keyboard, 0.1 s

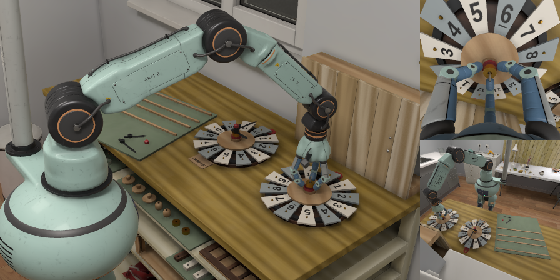R 284 911 1297, 0 100 0, -58 0 81, 31, tips 0 -24 146, 20 11 146, -20 12 146. Base. Camera 974, 0 51 86, 100 0 0

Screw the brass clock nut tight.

> q12
